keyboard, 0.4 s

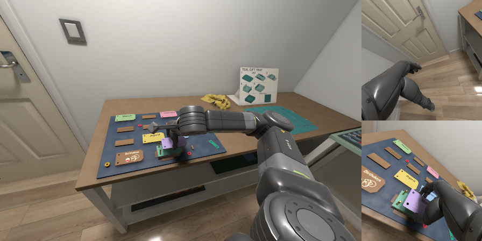R 5 388 349, -1 100 1, -29 -2 96, 53, tips 16 13 124, 24 81 125, 6 81 125, -10 43 56, -22 42 51. L -554 181 -104, 0 100 0, 61 0 -80, 96, tips 15 12 123, 21 -106 124, 4 -106 125, -13 -107 122, -28 -104 102. Base. Head -38 30. Camera 470, 7 61 79, 99 -11 0

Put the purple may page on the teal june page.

R> a7 f1 s2 x15 thumb -1 0 -1
